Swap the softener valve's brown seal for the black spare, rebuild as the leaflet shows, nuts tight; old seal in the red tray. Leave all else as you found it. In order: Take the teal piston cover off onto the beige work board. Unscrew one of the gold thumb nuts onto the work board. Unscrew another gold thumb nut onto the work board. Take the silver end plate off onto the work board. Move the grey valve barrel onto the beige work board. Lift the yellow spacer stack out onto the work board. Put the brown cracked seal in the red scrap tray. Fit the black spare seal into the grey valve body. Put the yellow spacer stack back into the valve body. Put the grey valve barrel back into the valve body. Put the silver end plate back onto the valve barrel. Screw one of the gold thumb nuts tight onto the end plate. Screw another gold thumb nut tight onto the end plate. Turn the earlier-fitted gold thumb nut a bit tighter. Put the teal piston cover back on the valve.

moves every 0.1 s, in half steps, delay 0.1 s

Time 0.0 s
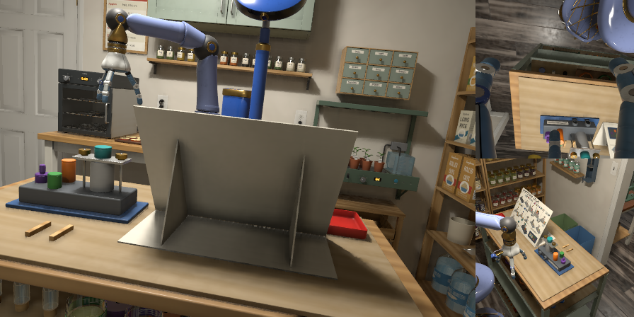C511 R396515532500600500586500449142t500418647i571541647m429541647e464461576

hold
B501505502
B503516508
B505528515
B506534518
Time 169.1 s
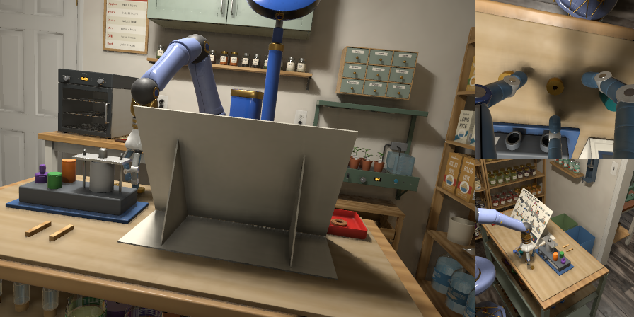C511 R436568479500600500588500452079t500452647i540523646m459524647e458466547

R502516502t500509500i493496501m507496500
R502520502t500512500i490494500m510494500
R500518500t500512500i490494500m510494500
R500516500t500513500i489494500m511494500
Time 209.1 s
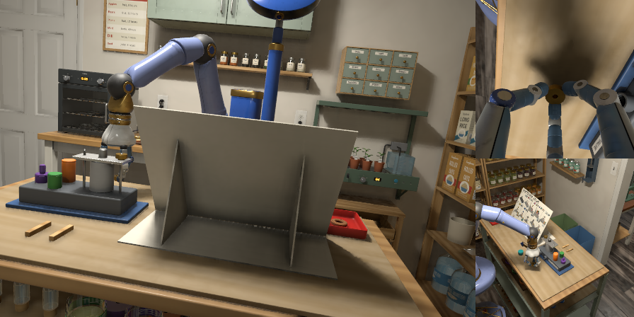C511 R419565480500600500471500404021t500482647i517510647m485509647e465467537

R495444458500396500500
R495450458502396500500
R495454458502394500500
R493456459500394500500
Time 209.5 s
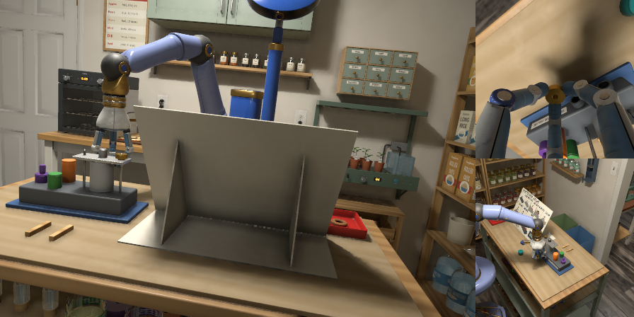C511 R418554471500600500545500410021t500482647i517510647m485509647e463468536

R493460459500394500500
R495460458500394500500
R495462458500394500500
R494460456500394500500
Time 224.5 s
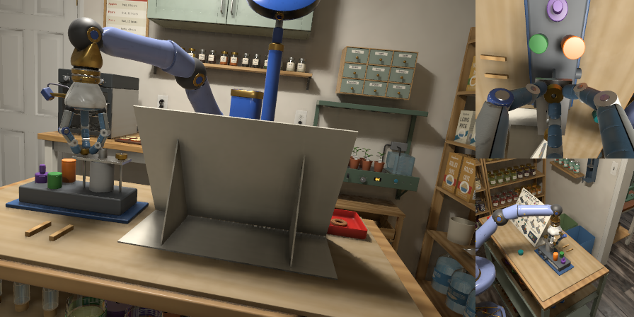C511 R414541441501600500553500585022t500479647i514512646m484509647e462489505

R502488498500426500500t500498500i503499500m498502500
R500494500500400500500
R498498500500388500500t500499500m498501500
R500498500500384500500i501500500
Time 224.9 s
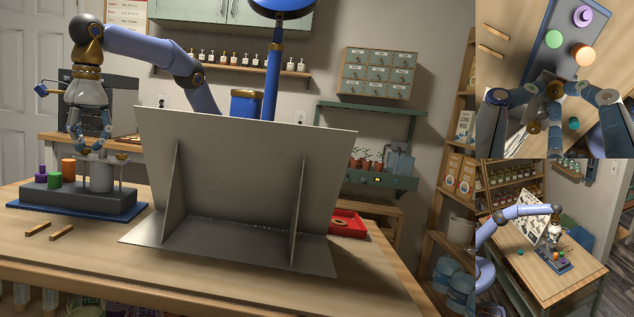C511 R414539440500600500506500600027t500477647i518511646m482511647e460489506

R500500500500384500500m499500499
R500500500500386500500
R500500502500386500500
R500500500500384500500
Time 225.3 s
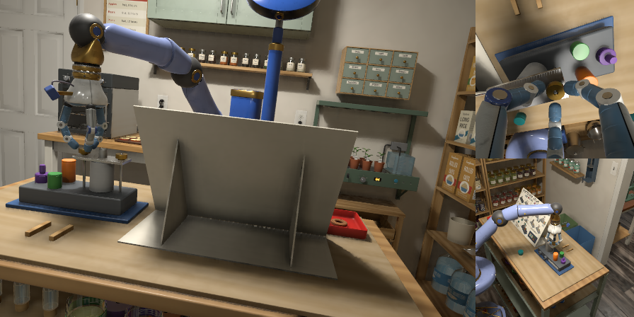C511 R414539440500600500430500571029t500477647i519511646m481511646e458488507

R498500500502384500500
R500500500502384500500
R500500500500384498500
R500498502500384498500
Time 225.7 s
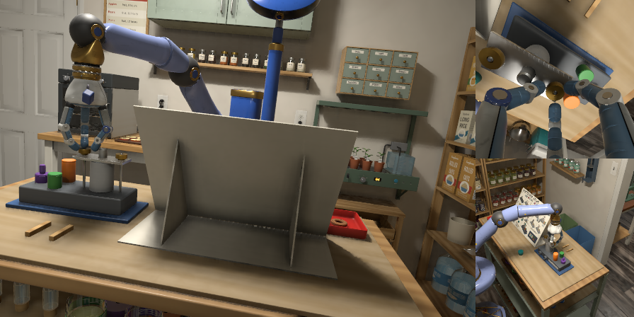C511 R414539440499600500400500495029t500477647i519511646m481512646e456487509

R498500502500386500500
R500500500500384500500
R500500500502384500500
R500500500502384500500
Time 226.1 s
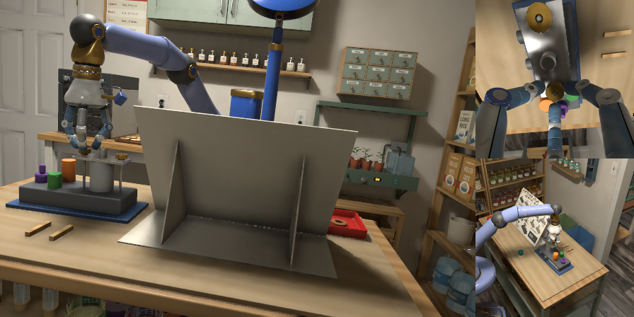C511 R414539440500600500437499422029t500477647i519511646m481512646e454486511

R500500500502384500500
R500500500500384500500
R500500500500386498500
R500500500500386500500
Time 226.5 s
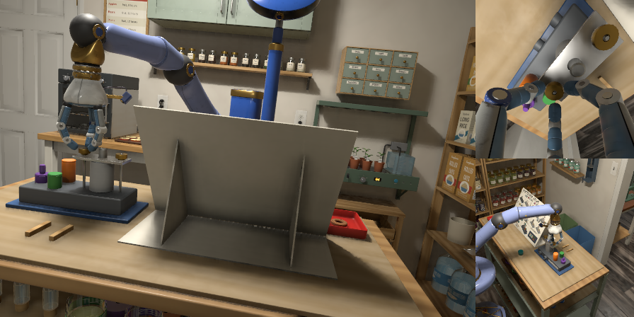C511 R414539440500600500517500401029t500477647i519511646m481512646e451487512

R500500500500386500500
R500500502502386500500
R500500500502384500500
R498500500500384500500
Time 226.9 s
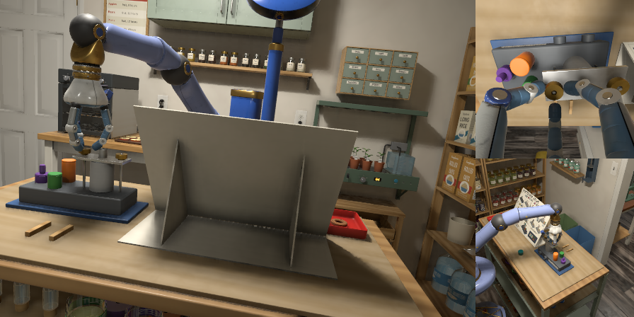C511 R414539440500600500585500447029t500477647i519511646m481512646e449487513

R500502500500384500500
R500504502500388500500
R500510500500412500500
R500514500500440500500
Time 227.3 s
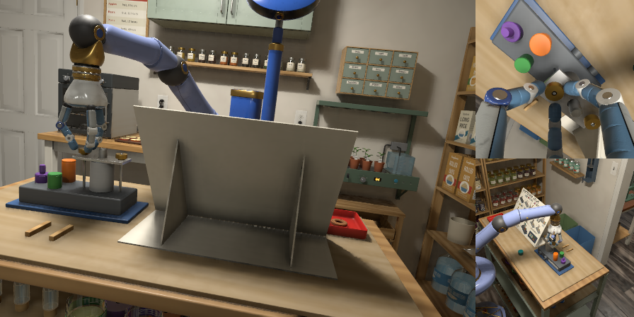C511 R414539440500600500596500527029t500477647i519511646m481512646e446487514

R500510500500470500500
R500502500500490500500
hold
hold
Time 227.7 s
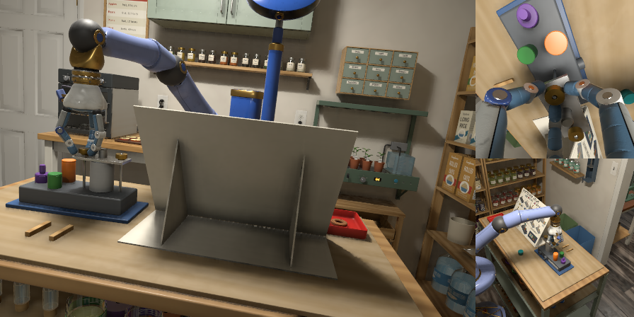C511 R414541440500600500585500553029t500477647i519511646m481512646e445488515

R500500500t500504499i498499500m502499500
Rt500506499i496498500m504498500
Rt500505500
Rt500499500i496497500m504497500
Rt500502499i498498499m502498499
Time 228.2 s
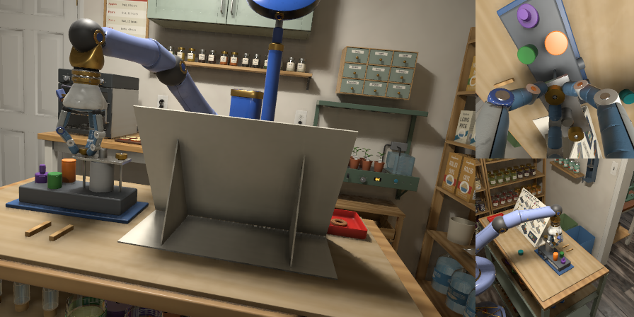C511 R414541440500600500585500553023t500480647i517510647m483510647e445488515

Rt500506497i494496497m506496497
Rt500510496i490495495m510495495
Rt500510496i490494495m510494495
R500500500500506500500
R500500500500536500500
R500498502500570500500i490494494
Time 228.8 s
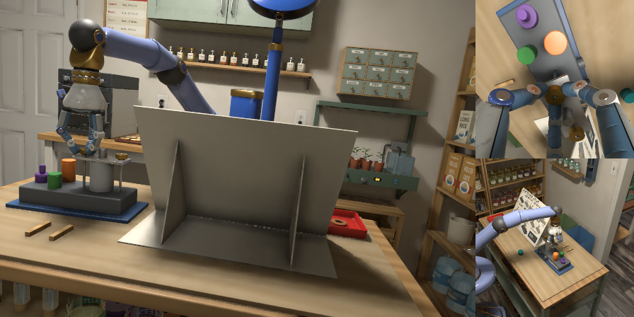C511 R414541440500600500587500549021t500481646i516509646m484509646e445488515

R500498502500596500500
R500498500500610500500
R500498500500614500500
R500498502500616500500
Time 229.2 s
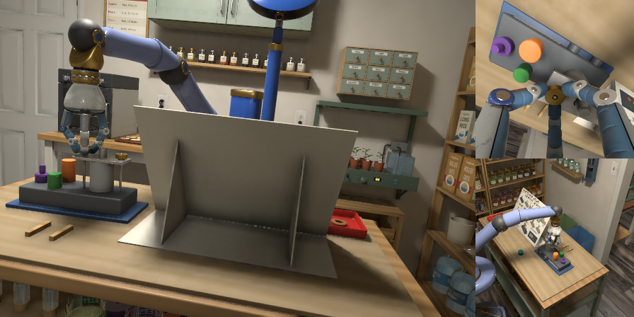C511 R414542440500600500598500480021t500481646i516509646m484509646e447487514

R500498502500616500500
R502498500500616502500
R502498500500616502500
R502500500498616500500i488497495
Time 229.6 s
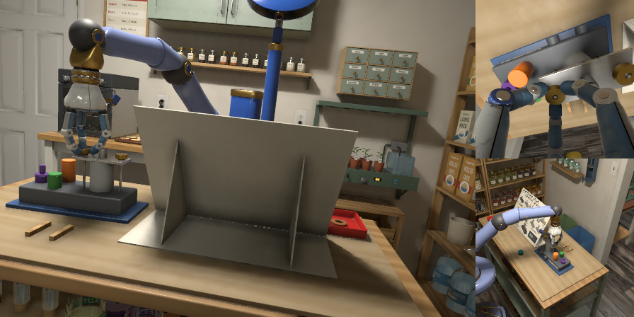C511 R414541440500600500550500414021t500482646i518505646m485511646e450487513

R500502498498618500500i487505496m508490494
R498502498500616502500t500507497i487508497m507488494
R498500498500616502500
R496500499500616502500
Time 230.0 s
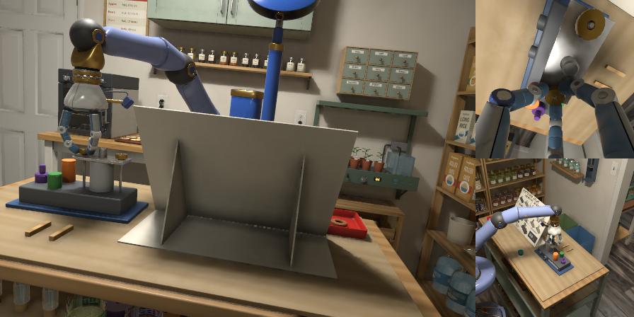C511 R414541440500600500468500405020t500483646i516506645m483511646e453486512

R496500500500616500500
R496500500500616500500
R494500503500618502500
R494500503500616502500
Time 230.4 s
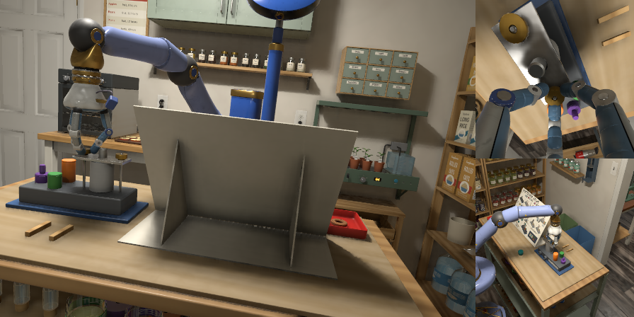C511 R414541440500600500408500461020t500483646i515508645m482510647e455487510

R497500504500618502500
R497500504500618500500
R497500504500616500500m511490493
R497500506500614502500
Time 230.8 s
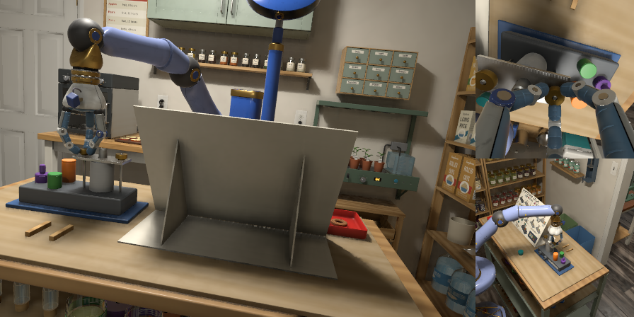C511 R414541440501600500410500544020t500483646i515508646m483510646e457488508

R499500506500616502500
R499500504500616500500e517504490
R499500504500616500500
R501500504500616502500m511492495
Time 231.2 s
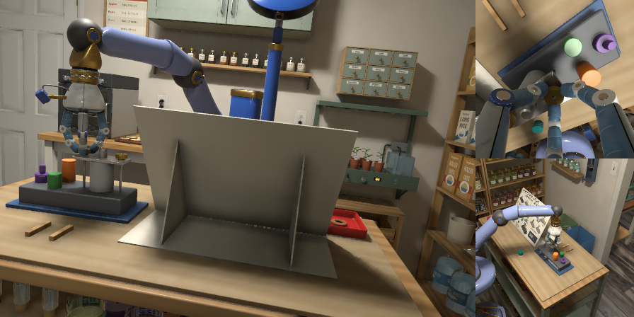C511 R413541440501600500484500599020t500482646i514509645m482509646e460488506

R501500504500614500500
R502500504500608500500
R502500502502570500500
R502500500502528500500i492500497m511490494
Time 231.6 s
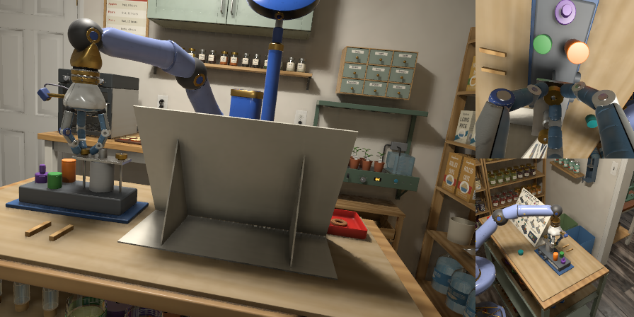C511 R413541441500600499549500587020t500482646i514509646m484511647e462489505

R500502500
Rm509488493
Rt500506497i493500497m507492495
R500500500t500502499i498500499m502497498
R502498500500498502500t500499500i501500500m499501500
R504490498500480502500t500499500i501501500m499501500
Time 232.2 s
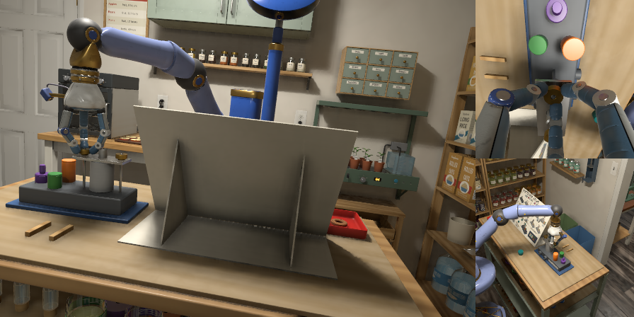C511 R413541441501600500553499585021t500481647i515510646m484511647e462489504

R505484495500458502500t500498500i502501500m498502500
R504486498500428502500i501501500
R502494500500400500500i501501500
R500498500500386500500t500499500i502501500m499499500
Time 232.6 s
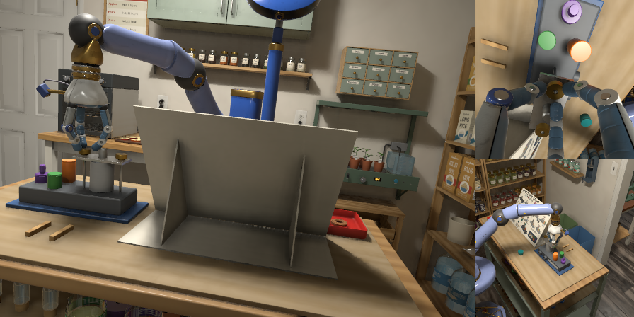C511 R414539440500600500516500599026t500479647i517511646m482513647e461489505

R498500500500386500500
R500500500500386500500t500499500
R500500502500386500500m499499500
R500498500500386500500i501500501
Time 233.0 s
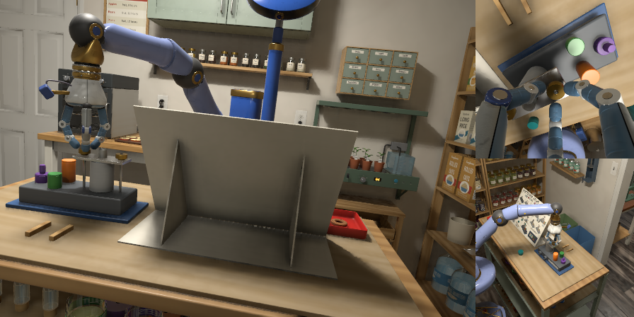C511 R414539440500600500446500584028t500478647i518512646m481512647e459488506

R498498500502384500500
R498500500502384500500
R500500500500386498500
R500498500500384498500
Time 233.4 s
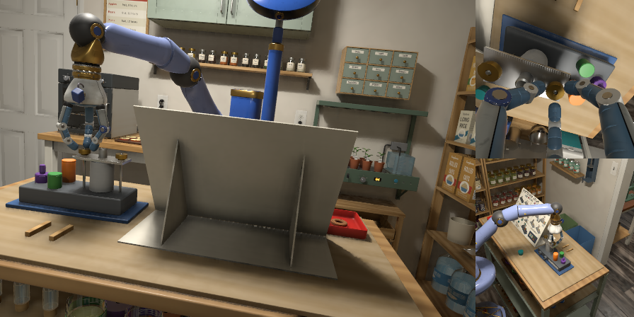C511 R414539440499600501401499516029t500477647i519512647m480511647e457487508

R500500502500384500500
R500500500502384500500
R500500502502386500500
R500500500500386500500
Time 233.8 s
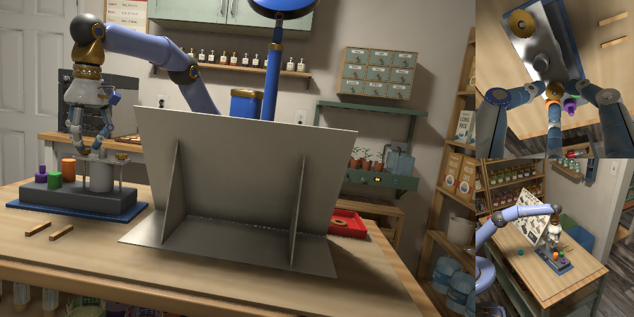C511 R414539440499600500423500437029t500477647i519512647m480511647e455487510

R500500500500384498500
R500500500502384500500
R498500500502384500500
R500500502500384500500
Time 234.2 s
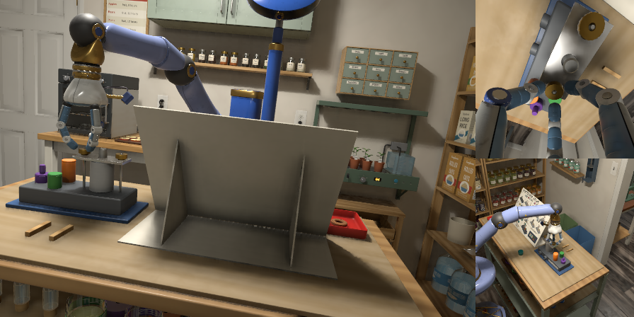C511 R414539440500600500495500400029t500477647i519512647m480511647e452487511

R500500500500386498500
R500500500500384500500
R500500500500384500500
R500498502500386500500
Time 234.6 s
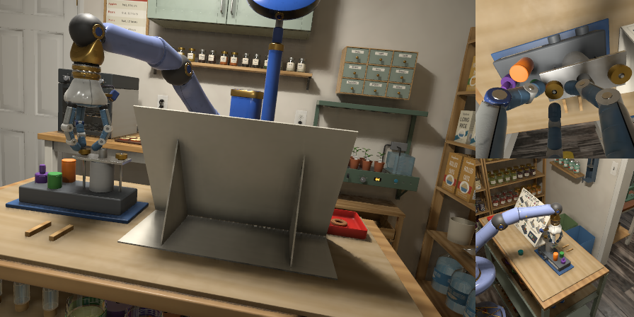C511 R414539440500600499579500438029t500477647i519512647m480511647e449487513

R500500500502386500500
R500504500502384500500
R500506500500388500500
R498510500500410500500
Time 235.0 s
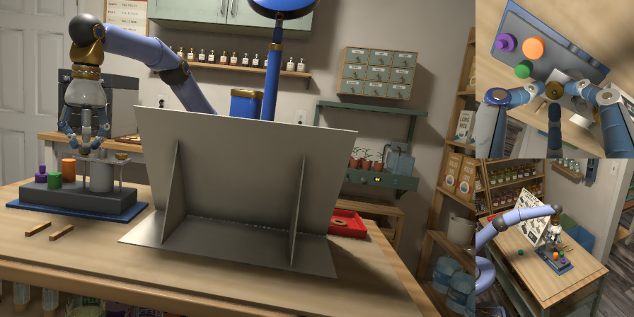C511 R414539440500600500600500507029t500477647i519512647m480511647e447487513

R500512500500440500500
R500510500500470500500
hold
hold
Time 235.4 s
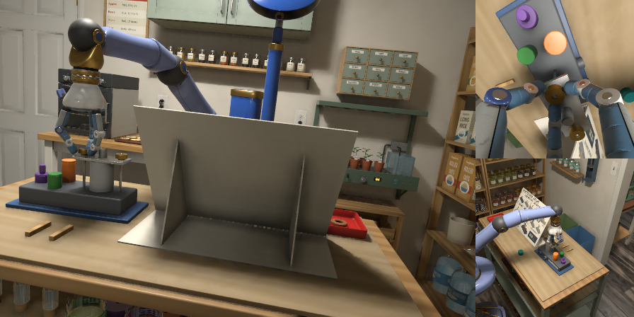C511 R414541440500600500585500552029t500477647i519512647m480511647e446488514

hold
Rt500505500i495497500m505497500
hold
Rt500505500i495497500m505497500
Rt500502499i498498498m503498498
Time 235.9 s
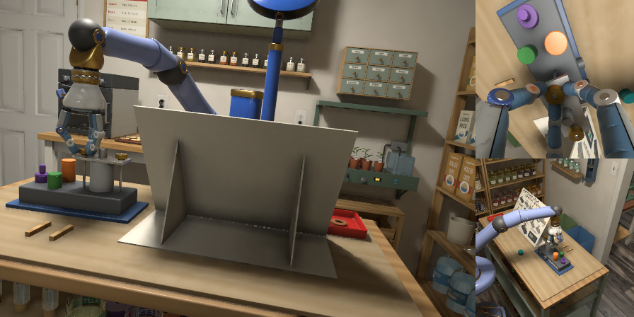C511 R414541440500600500585500552024t500480647i517510647m483510647e446487514

Rt500505497i493496496m507496496
Rt500508496i489494494m511494494
Rt500509496i488493494m512493494
hold
R500498500500518500500
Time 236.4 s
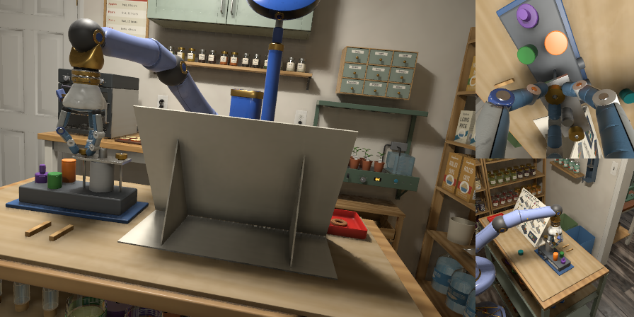C511 R414541440500600500585500552021t500482646i516509647m484509647e446487514

R500498500500552500500
R500498502500584500500
R500498502498606500500
R500498502498614500500
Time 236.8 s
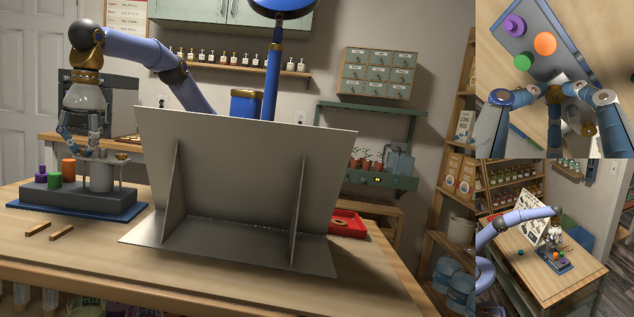C511 R414541440500600500598500521021t500481646i516509647m484509647e447487514

R500498502500616500500
R500498502500616500500
R500498502500616500500
R500498502500618500500
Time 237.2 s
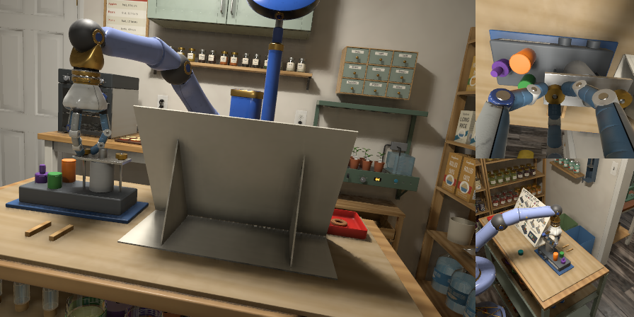C511 R414541440500600499581500442021t500481646i516509647m484509647e450486513

R500498500500618500500
R502500500500618502500i486499495m510491494
R500502498500616502500i485504495m509487493
R500500498500616502500i485505495
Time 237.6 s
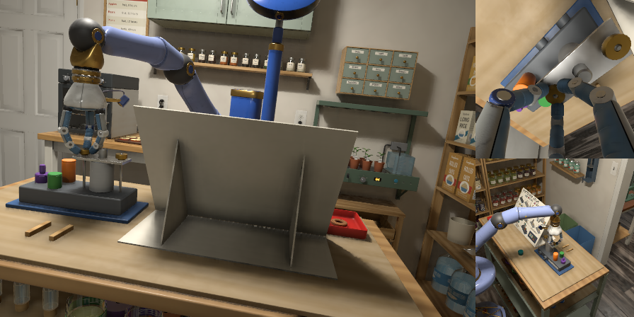C511 R414541441500600500510500401020t500483646i517503646m486513647e452486512

R498500500500616502500
R498500500500616500500
R496500500500618500500
R496500500500616502500
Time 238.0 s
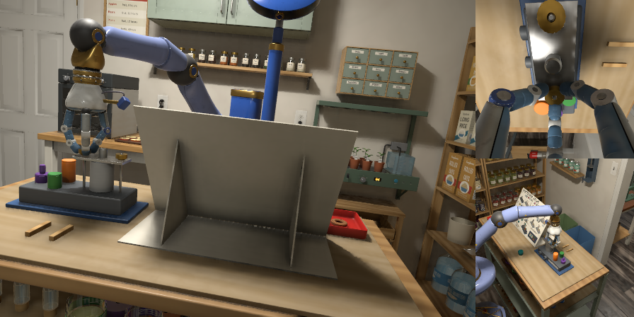C511 R414541440500600500432500427020t500483646i515507646m483510647e455486510

R496500502500616502500
R496498502498616500500
R496498502500616500500
R497498504500618502500
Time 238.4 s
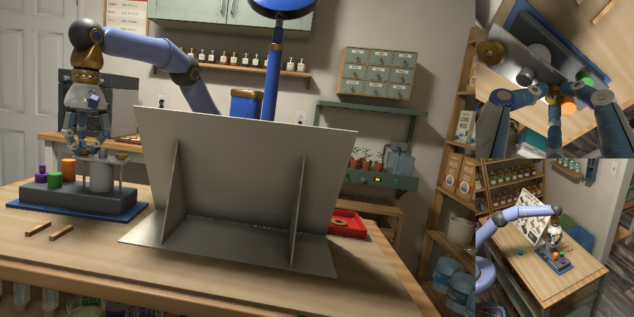C511 R414541440500600500400500502020t500483646i515508646m483510647e457487508

R497500504500616502500
R499498504500616500500
R499498504500616500500
R499500504500618502500e517506490
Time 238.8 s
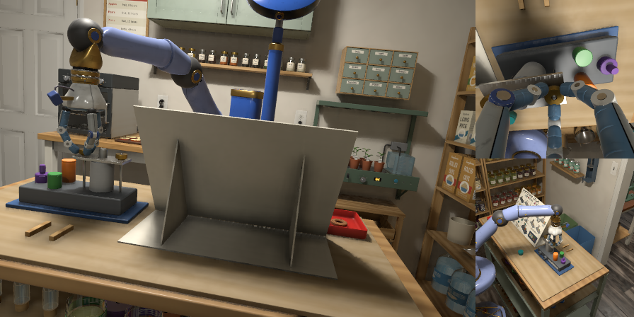C511 R413541440501600500435500576020t500482646i515508646m482510647e459488507

R501498504500618502500
R501498504500616500500
R501498504500616500500
R500498502500590500500
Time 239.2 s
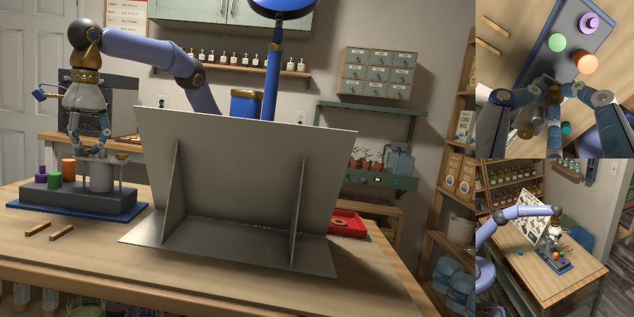C511 R413541440500600500515500599020t500482646i514508646m482509647e461489505

R502498500500546500500i490500496
Rm511487493
R502502500500502502500
hold
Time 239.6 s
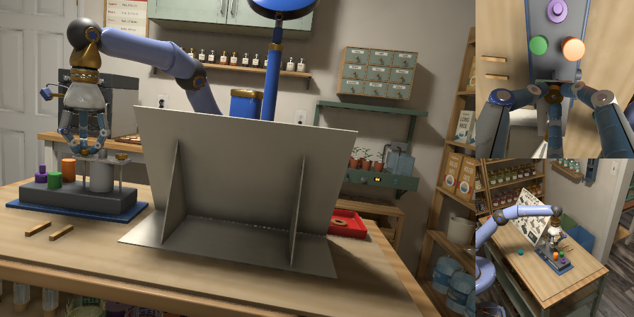C511 R413541441501600500553500585020t500482646i514509646m483511647e462490504

hold
hold
R500500498t500504498i495500498m506494496
R502496498502498502500t500499500i499500500m499500500
R504490498502482502500i501500500m499500500
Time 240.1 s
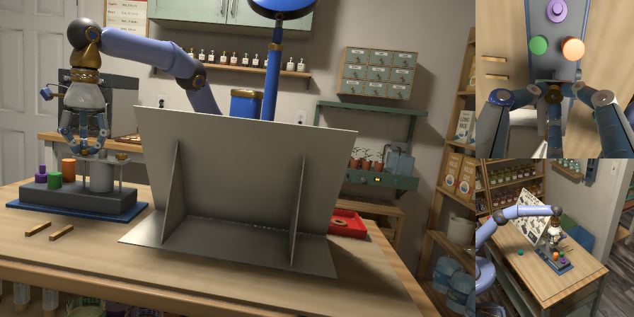C511 R413541441501600500553500585021t500481646i514509646m483511647e462490504

R508484497500458502500t500498500i501501500m499501500
R506486497500426502500t500498500i501501499m498501500
R502494500500402500500t500498500i502501500m498502500
R498500500500388500500i503502500m498501499
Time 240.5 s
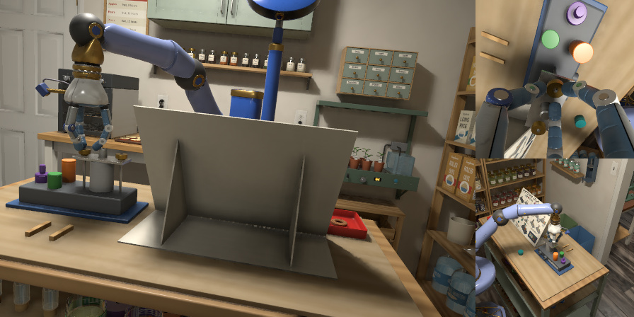C511 R414539440500600500517500599025t500479646i516510646m481511648e461490504

R498500502500386500500t500499500i503501500m500500499
R500500500500384500500
R500500500500386500500
R500500500500386500500
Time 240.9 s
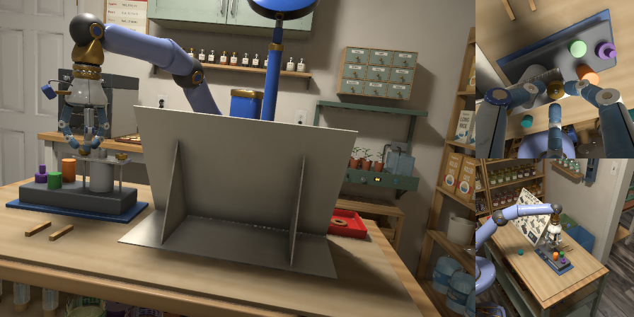C511 R414539440500600500438500579029t500478647i519511646m480512647e460488506

R500498500502384500500
R500498500502386498500
R498500500500388498500
R498500502500386500500
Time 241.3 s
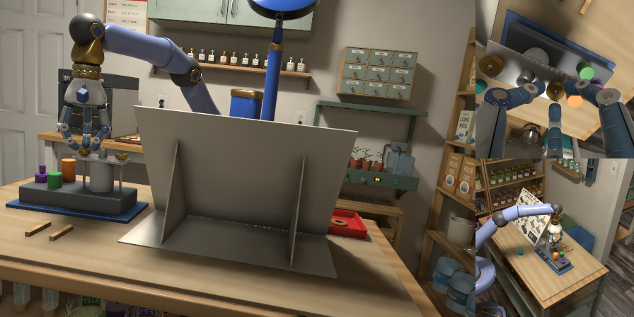C511 R414539440500600501400500507029t500478647i519511646m480512647e457488508

R500500502500386500500
R502500500502386500500
R500500500502386500500
R500502500500386498500
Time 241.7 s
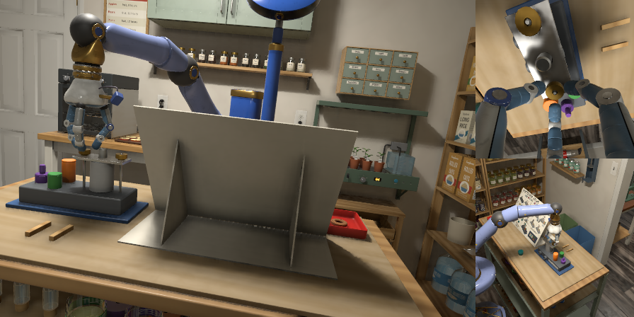C511 R414539440499600500428500431029t500478647i519511646m480512647e455487510

R498506500500390498500
R498512500500412500500
R500516500500440500500
R502510500500468500500
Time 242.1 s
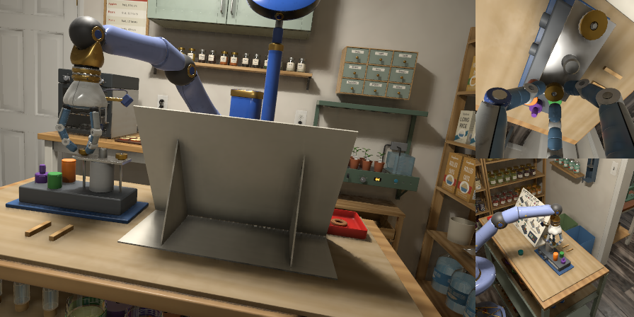C511 R414541440500600500490500401029t500478647i519511646m480512647e453487511

hold
R500500500
hold
Rt500503500i498499500m502498500
Rt500505500i496498500m504497500
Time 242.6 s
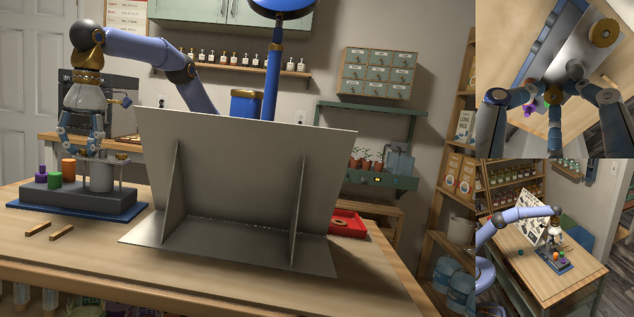C511 R414542440500600500499500400029t500478647i519511646m480512647e453486512

Rt500505500m504497500
Rt500499500i496498500m505497500
R500500500t500502499i499499499m502499499
Rt500511495i488493494m513493493
Rt500521490i478487486m523487485
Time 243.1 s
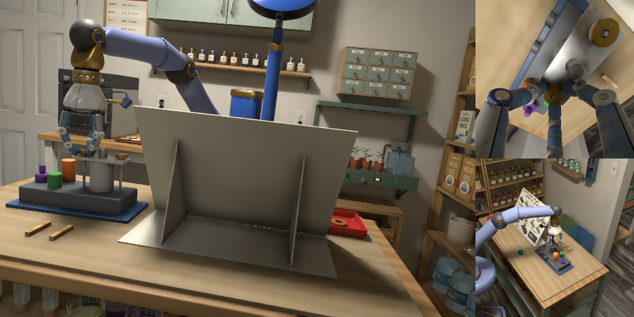C511 R414542440500600500499500400023t500480647i516509647m483510647e453486512

Rt500525486i472483479m529483478
R500498500500504500500
R500498500500520500500i474483480
R500498500500540500500m527482480
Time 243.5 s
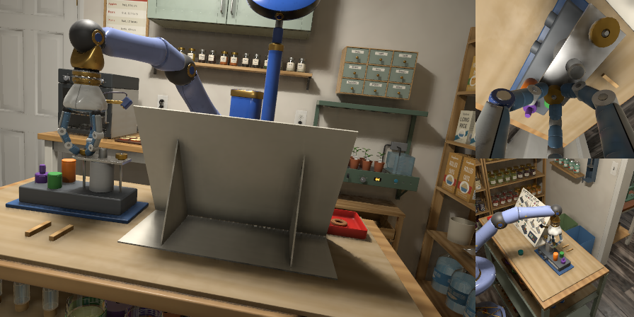C511 R414542440500600500496500400019t500482646i514509645m486510646e453486512

R498498500500564500500
R498498500500584500500
R498498502500594502500
R498498502500596502500
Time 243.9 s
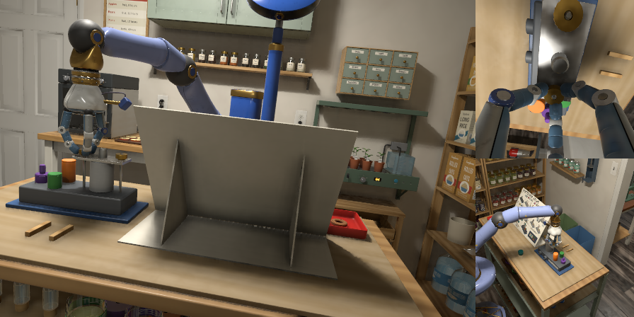C511 R414542440500600500448500415019t500482646i515508646m486510646e454487510

R498498502498596500500m525481481
R496498502498594500500
R497498504500594500500
R499498504500596500500
